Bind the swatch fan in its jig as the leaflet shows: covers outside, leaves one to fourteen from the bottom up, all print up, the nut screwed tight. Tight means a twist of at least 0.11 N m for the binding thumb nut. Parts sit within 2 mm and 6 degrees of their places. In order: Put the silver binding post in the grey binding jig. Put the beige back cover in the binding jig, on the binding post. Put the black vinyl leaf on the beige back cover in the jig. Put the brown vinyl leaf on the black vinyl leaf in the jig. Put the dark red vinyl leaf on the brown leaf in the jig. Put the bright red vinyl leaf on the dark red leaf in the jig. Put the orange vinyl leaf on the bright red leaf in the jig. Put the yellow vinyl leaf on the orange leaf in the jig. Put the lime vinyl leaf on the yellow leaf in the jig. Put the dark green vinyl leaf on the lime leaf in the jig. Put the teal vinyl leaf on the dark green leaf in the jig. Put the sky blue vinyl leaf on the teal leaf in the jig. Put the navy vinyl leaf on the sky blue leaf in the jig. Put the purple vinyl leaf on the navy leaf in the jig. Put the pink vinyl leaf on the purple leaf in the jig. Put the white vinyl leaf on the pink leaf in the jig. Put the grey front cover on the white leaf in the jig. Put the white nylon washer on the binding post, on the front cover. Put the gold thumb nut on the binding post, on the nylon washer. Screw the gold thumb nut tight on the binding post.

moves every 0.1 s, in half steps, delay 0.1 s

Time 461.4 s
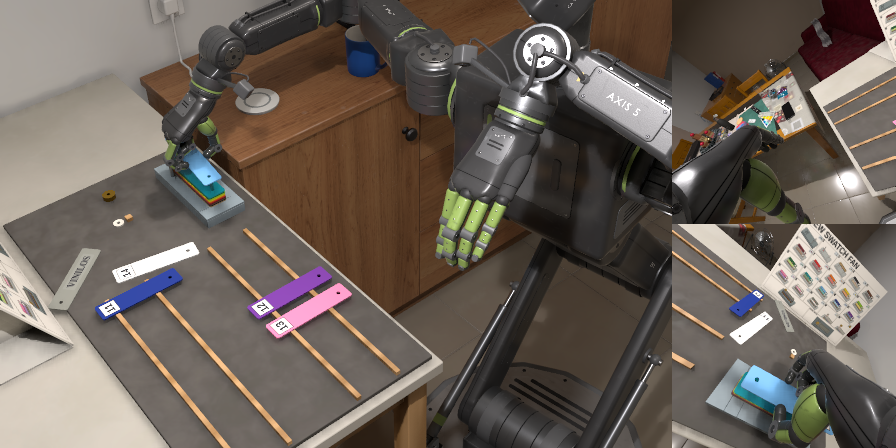C541 R420758592504600501417504444019t517523607i517568608m506545563r490543556l478542551e497708652 L530693465500600500567499574096t515512623i521394624m504394625r487393622l472396602e605665438

R501498498
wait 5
R504498499
hold
R504502499
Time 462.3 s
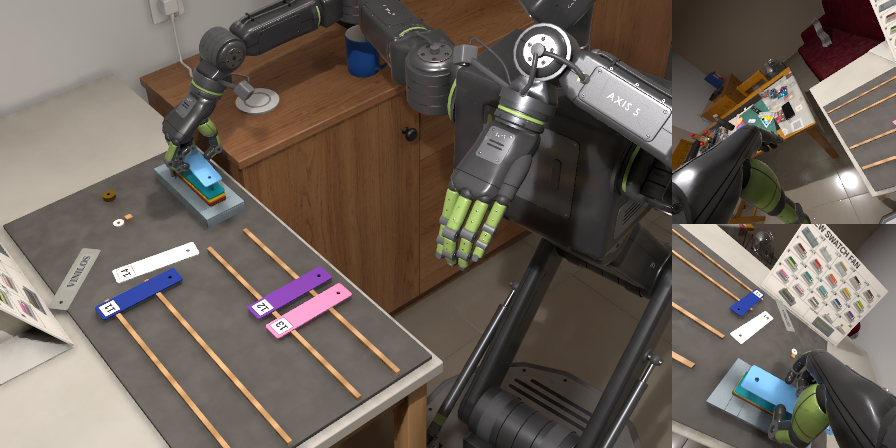C541 R420758592504600501417504444019t517523607i517568608m506545563r490543556l478542551e497708652 L530693465500600500567499574096t515512623i521394624m504394625r487393622l472396602e605665438

R502506500
R501508498
R501508498
R501506498
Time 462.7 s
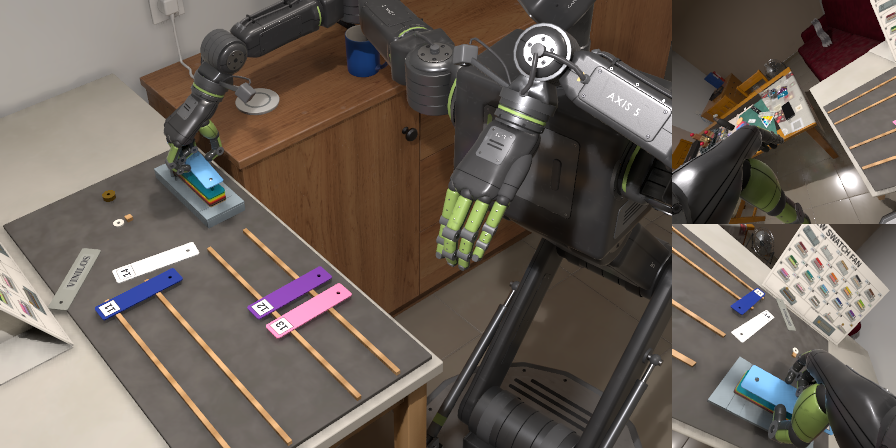C541 R420760592504600501417504444019t517523607i517568608m506545563r490543556l478542551e497707652 L530693465500600500567499574096t515512623i521394624m504394625r487393622l472396602e605665438

R500504500
R500506500
R501510498499498502500
R501516498497496503500
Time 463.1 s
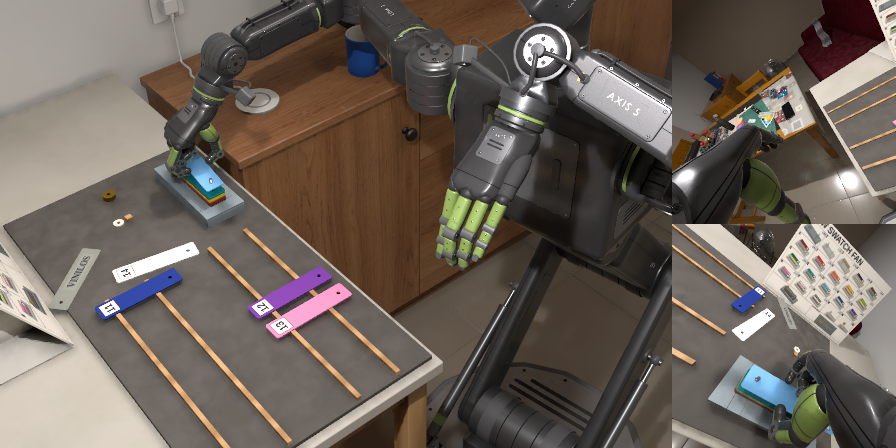C541 R420762592504600501417504444019t517523607i517568608m506545563r490543556l478542551e497708652 L530693465500600500567499574096t515512623i521394624m504394625r487393622l472396602e605665438

R502520500499496502500
R502514500
R501508498500500502500
R501506498
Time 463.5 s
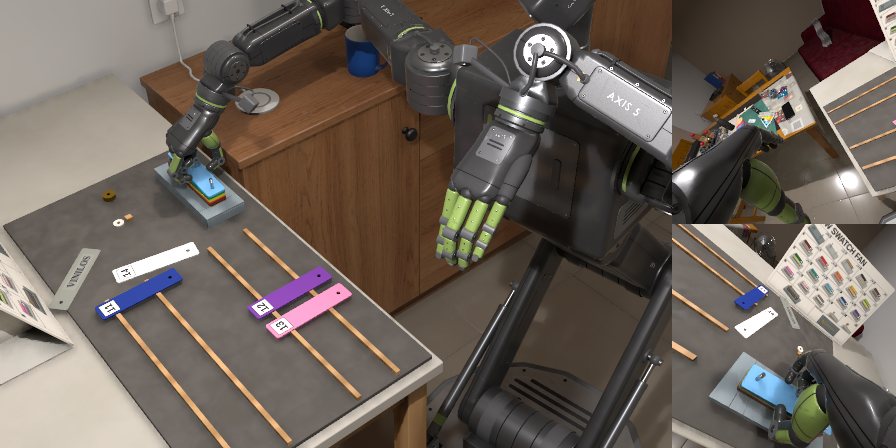C541 R420765592502600500418502442019t517523607i517569608m506545563r490543556l478542551e498708652 L530693465500600500567499574096t515512623i521394624m504394625r487393622l472396602e605665438

hold
R502498500
hold
R502498500500500500500
Rt500504498i501494498m500499501r500499501l501500501
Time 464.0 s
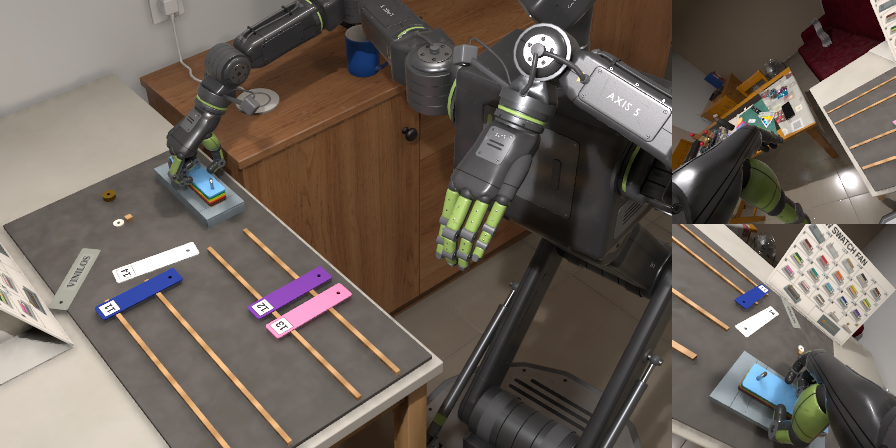C541 R420766592502600500418502442019t517523607i517569608m506545563r490543556l478542551e498708652 L530693465500600500567499574096t515512623i521394624m504394625r487393622l472396602e605665438

hold
Rm500499503r500499502l501499502
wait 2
Rt500502499i500497499
Rt501500500i500499500m500500498r500500499l500501499
Rt500498500i500502500
